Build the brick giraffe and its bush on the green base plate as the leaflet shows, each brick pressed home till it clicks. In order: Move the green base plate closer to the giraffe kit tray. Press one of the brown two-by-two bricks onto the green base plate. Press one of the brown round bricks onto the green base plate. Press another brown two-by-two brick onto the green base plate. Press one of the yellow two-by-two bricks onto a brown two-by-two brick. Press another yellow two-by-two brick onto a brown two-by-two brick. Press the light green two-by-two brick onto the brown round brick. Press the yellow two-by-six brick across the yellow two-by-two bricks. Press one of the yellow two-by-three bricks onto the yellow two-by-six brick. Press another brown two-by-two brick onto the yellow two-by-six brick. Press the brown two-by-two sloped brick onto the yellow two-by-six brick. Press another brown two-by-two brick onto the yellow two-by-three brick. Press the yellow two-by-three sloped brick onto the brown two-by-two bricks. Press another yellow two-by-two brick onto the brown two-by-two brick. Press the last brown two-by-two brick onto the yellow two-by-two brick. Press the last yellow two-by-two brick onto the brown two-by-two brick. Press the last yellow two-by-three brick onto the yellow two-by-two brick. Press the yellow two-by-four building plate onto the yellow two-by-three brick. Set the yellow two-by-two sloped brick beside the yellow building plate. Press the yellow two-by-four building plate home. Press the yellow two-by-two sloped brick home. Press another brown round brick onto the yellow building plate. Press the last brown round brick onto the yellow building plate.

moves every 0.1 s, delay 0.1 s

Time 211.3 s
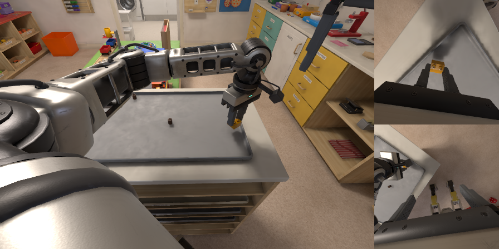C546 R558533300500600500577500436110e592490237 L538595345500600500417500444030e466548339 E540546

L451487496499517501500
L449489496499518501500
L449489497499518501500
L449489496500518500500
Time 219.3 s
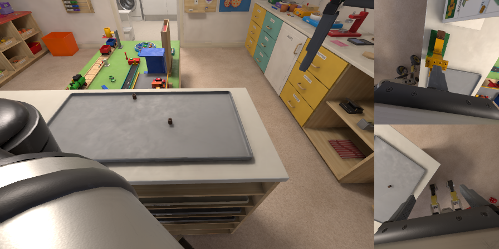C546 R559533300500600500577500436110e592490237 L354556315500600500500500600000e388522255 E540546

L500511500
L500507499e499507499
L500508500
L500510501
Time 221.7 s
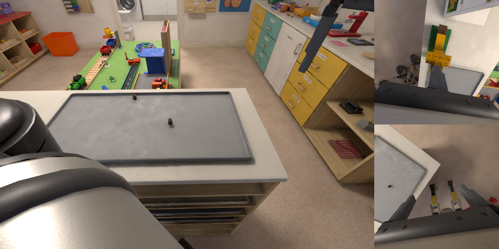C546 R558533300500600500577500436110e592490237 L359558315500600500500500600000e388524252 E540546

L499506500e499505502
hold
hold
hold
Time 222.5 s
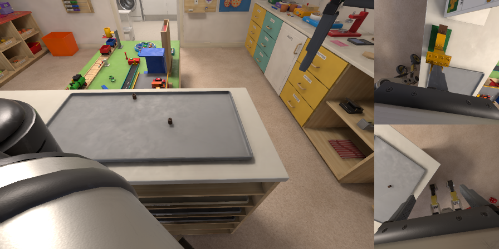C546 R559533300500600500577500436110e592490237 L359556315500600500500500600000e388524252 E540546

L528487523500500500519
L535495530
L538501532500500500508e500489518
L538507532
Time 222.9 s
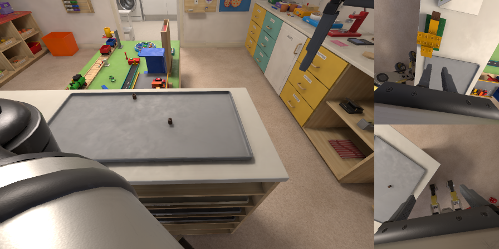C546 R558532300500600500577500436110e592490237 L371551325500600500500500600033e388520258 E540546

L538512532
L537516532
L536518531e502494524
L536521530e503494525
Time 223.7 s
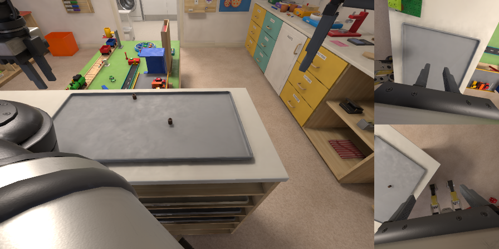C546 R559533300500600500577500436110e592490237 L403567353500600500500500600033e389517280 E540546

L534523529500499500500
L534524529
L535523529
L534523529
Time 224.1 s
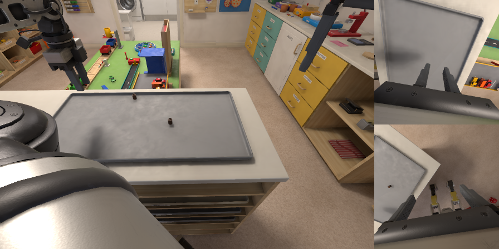C546 R559533300500600500577500436110e592490237 L418578366500600499499501600033e394521296 E540546

L534523530
L535523530
L535524529
L533523528
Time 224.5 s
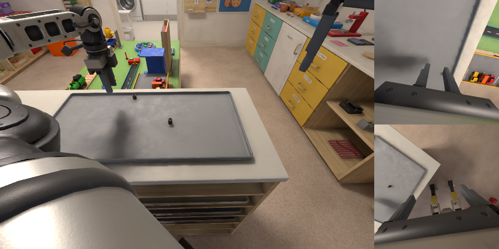C546 R559533300500600500577500436110e592490237 L434588379500600499499501600033e402529312 E540546

L530522525
L522520518
L513517511
L505509505
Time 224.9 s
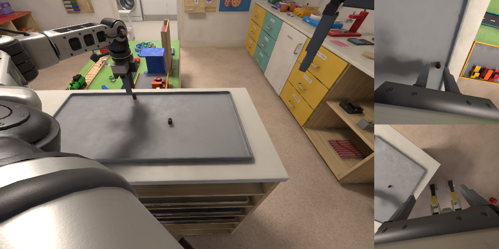C546 R558533300500600500577500436110e592490237 L445598389500600499499501600033e413537323 E540546

L502503501
L500500500
hold
hold
hold
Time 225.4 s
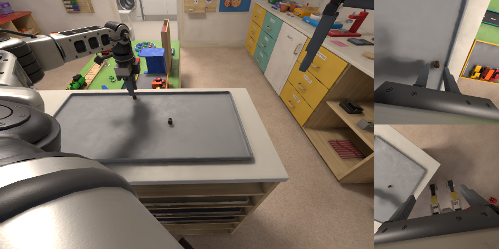C546 R559533300500600500577500436110e592490237 L446599389500600500499500600033e415538325 E540546

L500507500
L499515500
L499516500
L499513500
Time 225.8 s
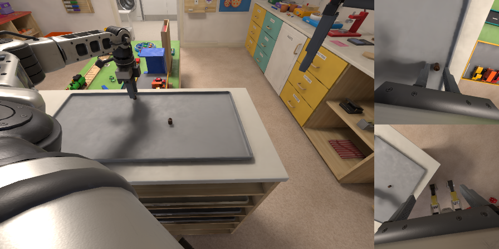C546 R558533300500600500577500436110e592490237 L446603389500600500499500600033e415539325 E540546

L500507500
L500502500
hold
L500500500500500500467
hold
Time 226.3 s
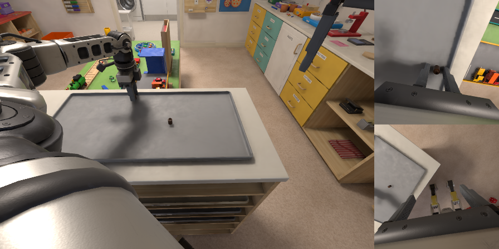C546 R558533300500600500577500436110e592490237 L445606389500600500499500600033e416540325 E540546

hold
hold
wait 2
L500488500
L498475499
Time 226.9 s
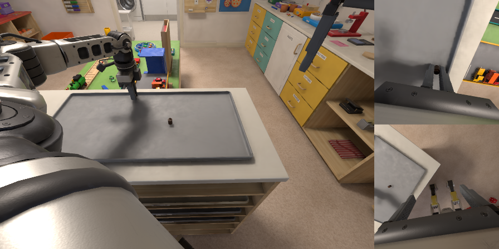C546 R559533300500600500577500436110e592490237 L446606389500600500499500600014e416540325 E540546

L489468492
L478469483
L469472477
L465475473
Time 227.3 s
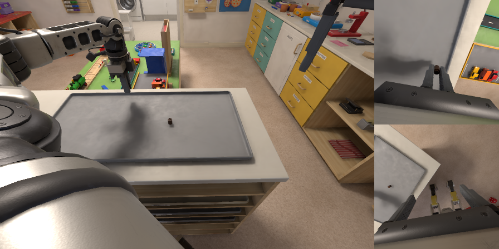C546 R559533300500600500577500436110e592490237 L441594386500600500499500600014e410535320 E540546

L464477471e473481468
L463478471e476483465
L463477472e480485467
L463477472e483486467
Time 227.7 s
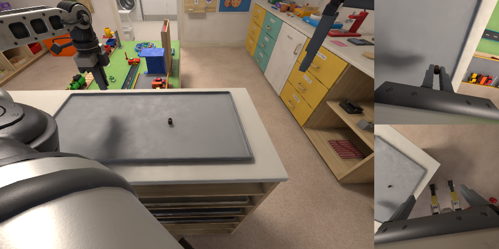C546 R559533300500600500577500436110e592490237 L425583373500600500499500600014e398526306 E540546

L463477472e485487465
L463477472e487489464
L463477472
L463478472
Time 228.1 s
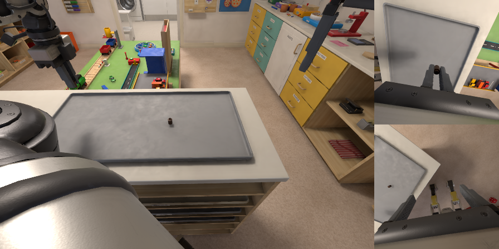C546 R559533300500600500577500436110e592490237 L409573361500600500499500600014e392520290 E540546

L463477472
L464477472
L463478472e497496473
L462479472e498498475
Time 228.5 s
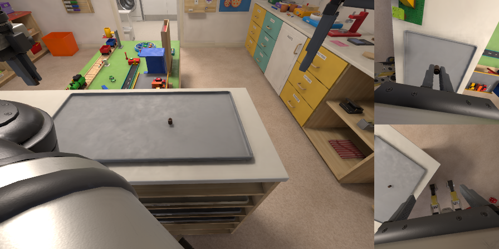C546 R559533300500600500577500436110e592490237 L393562348500600500499500600014e389516276 E540546

L462481472
L461483471
L460486470
L460490469500501500500
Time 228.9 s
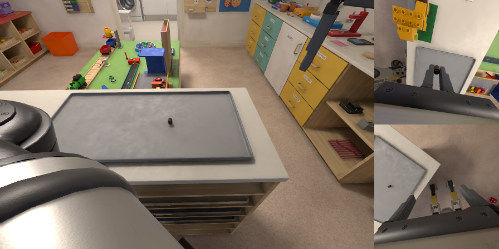C546 R559532300500600500577500436110e592490237 L376554335500600500499500600014e389514266 E540546

L460495470
L462500471
L469505477e499505492
L479509484e499508493
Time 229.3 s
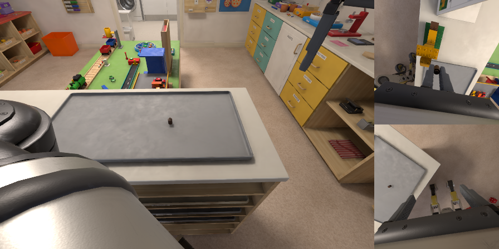C546 R558532300500600500577500436110e592490237 L358551322501600500500500600014e389513259 E540546

L489508492
L497504498
L500502500
hold
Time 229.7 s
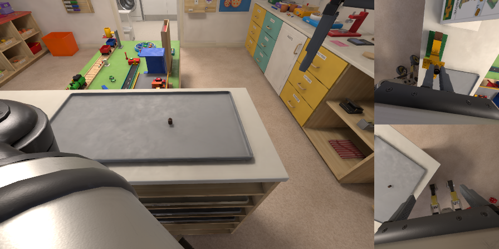C546 R559533300500600500577500436110e592490237 L353554317500600500500500600014e389516257 E540546

hold
hold
L502504501
L504507501
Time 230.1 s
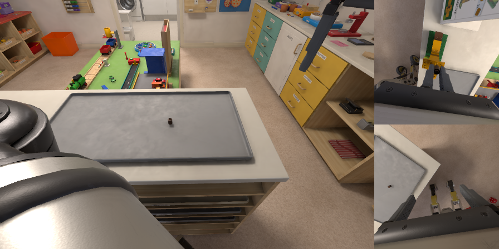C546 R559533300500600500577500436110e592490237 L353555317500600500500500600014e389516257 E540546

L503507500
L500505500
L500504500
L500504501
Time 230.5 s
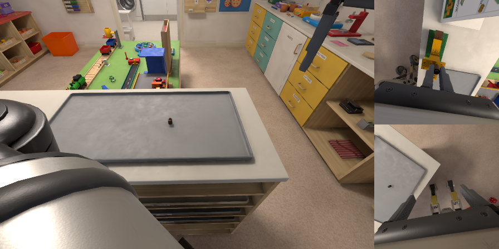C546 R559533300500600500577500436110e592490237 L353557317500600500500500600014e389517256 E540546

L500504500
L500505500
L500506500
L500506500
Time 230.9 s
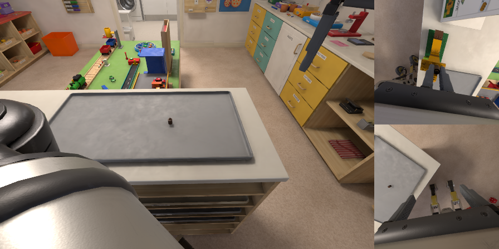C546 R558533300500600500577500436110e592490237 L354559317500600500500500600014e389518256 E540546

L500505500500499500500
L500504500
L500502500
L500500500
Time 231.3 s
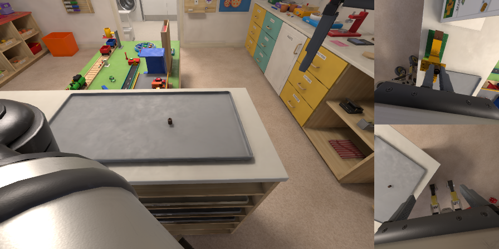C546 R558533300500600500577500436110e592490237 L353560317499600500499500600014e388518256 E540546

hold
hold
L500499500
L500498500
L498498500500501500500
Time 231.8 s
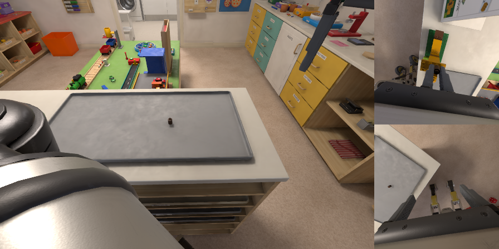C546 R559533300500600500577500436110e592490237 L354559317500600500499500600014e389518256 E540546

L497499499
L498501499
L499502499
L500503500
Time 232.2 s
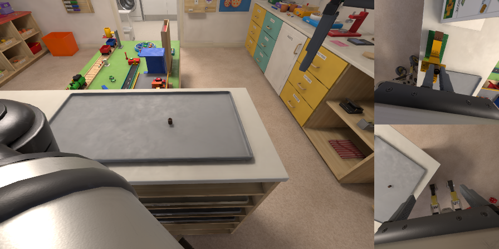C546 R559533300500600500577500436110e592490237 L353559317500600500500500600014e389518256 E540546

L500504500
L500506500
L500507500
L500506500
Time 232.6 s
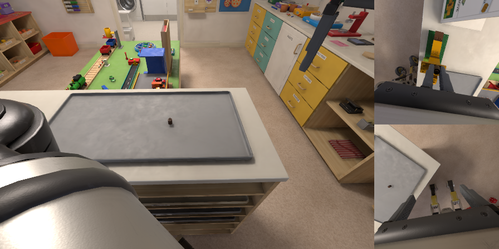C546 R558533300500600500577500436110e592490237 L352561317500600500500500600014e388518256 E540546

L500505500
L500503500
L500501500
L500500500
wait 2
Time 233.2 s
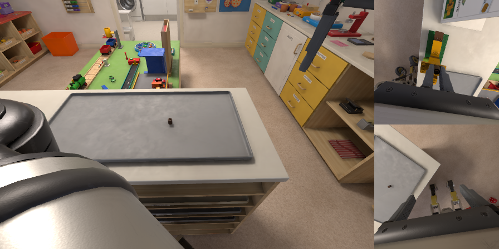C546 R559533300500600500577500436110e592490237 L353561317500600500500500600014e389518256 E540546

L500500500500500500515
hold
hold
hold
L500493500
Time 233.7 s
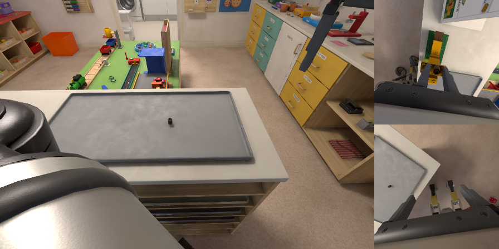C546 R559533300500600500577500436110e592490237 L353561317500600500500500600029e389518256 E540546

L500480500
L510475503500499500500
L528480507500498500500e502493497
L542489511500497500503e501498495
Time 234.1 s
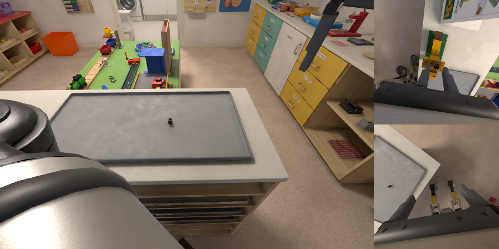C546 R559533300500600500577500436110e592490237 L354554318500600500500500600029e389515256 E540546

L550498513500497500500
L552505513500496500500
L552509513500496499500
L552513514500496499500
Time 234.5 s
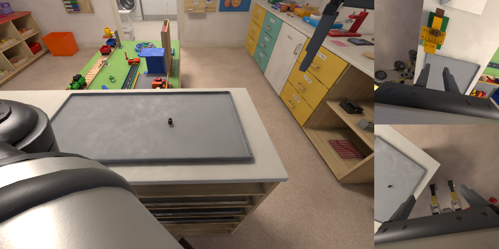C546 R558533300500600500577500436110e592490237 L375552323499600500495500600032e390514254 E540546

L551517514500496499500
L550519513500496499500
L549520513500496499500e497505516
L549520513500496500500
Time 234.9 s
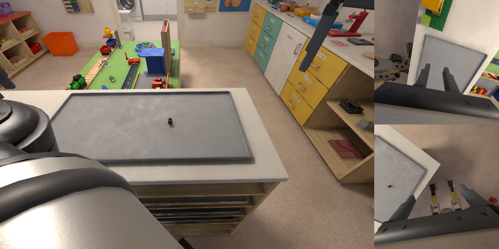C546 R558533300500600500577500436110e592490237 L397559329500600500489500599032e389514258 E540546

L549520513500496500500
L548521513500496499500
L548521513500496499500
L549521512500496500500
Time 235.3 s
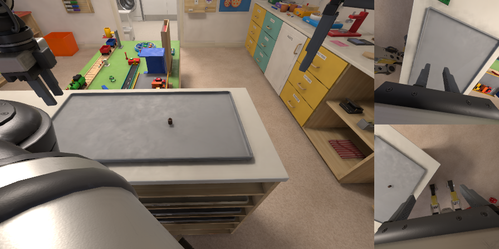C546 R558533300500600500577500436110e592490237 L419568335500600500483500599032e389515270 E540546

L549521512501496500500e506509541
L549520513501496499500e509513544
L548520513500496499500e513514546
L548521513500496500500
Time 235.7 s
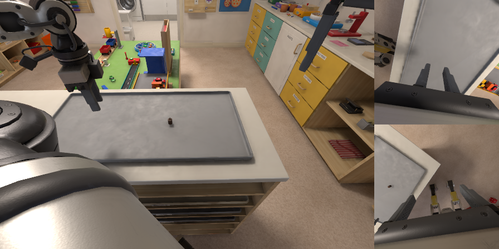C546 R559533300500600500577500436110e592490237 L440577341500600500477500597032e391518288 E540546

L549521513500496500500
L549520513501496499500
L548521513501496499500
L547520512500497500500
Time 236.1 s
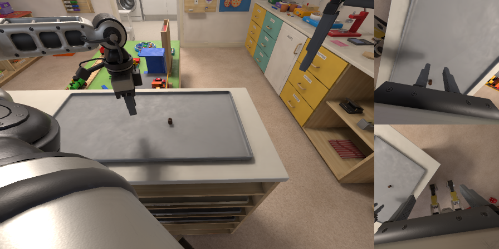C546 R559532300500600500577500436110e592490237 L462586347500600500472500596032e400526309 E540546

L546520512500497500500
L539519510501497500500
L526518507501498500500
L514514504
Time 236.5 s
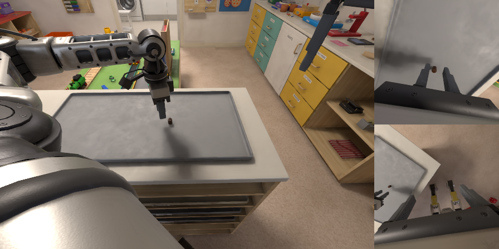C546 R558533300500600500577500436110e592490237 L481595352500600500467500594032e415538324 E540546

hold
L501501500
hold
hold
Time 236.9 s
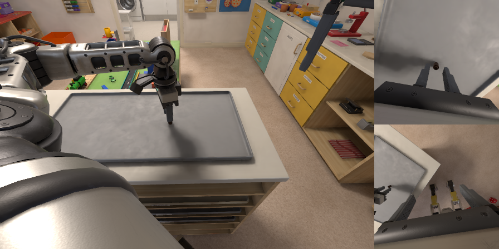C546 R559533300500600500577500436110e592490237 L485599353500600500466500594032e418541326 E540546

L500507500
L500514499
L500516499
L499514500
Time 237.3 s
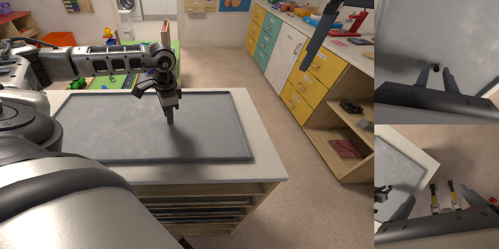C546 R558533300500600500577500436110e592490237 L485603353500600500466500594032e418541326 E540546

L500508500
hold
hold
L500500500500499500468
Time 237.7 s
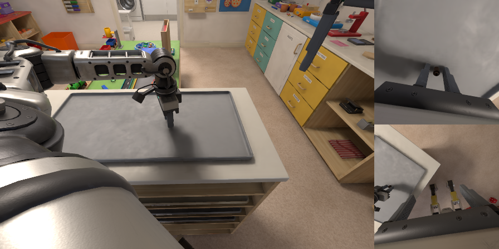C546 R559533300500600500577500436110e592490237 L485606353500600500466500594032e418542326 E540546

hold
hold
hold
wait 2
L500486500
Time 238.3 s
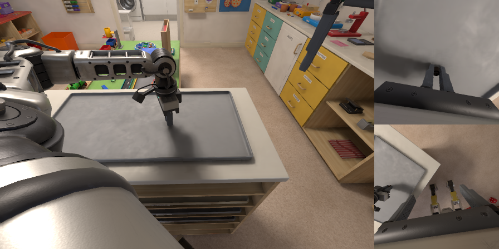C546 R559533300500600500577500436110e592490237 L485606353500600500465500594014e418542326 E540546

L497473499
L484468496500496500500
L469470491499492500500
L458474488499489500500
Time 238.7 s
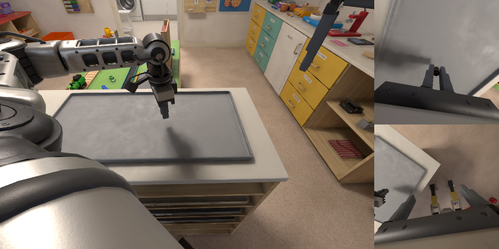C546 R558533300500600500577500436110e592490237 L480595351500600500461500592014e415539324 E540546

L454478486500488500500
L452479485500487500500
L452479485499487500500e471476456
L452479486499487500500
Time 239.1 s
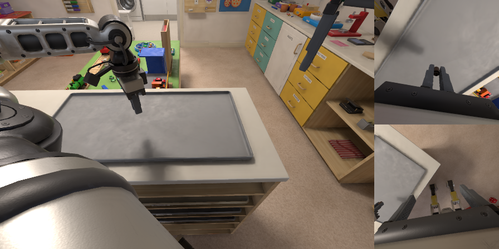C546 R559533300500600500577500436110e592490237 L460585345500600501445500583014e400526309 E540546

L452480486500487500500
L452480486500487501500
L452479486499487501500
L451479486499487500500
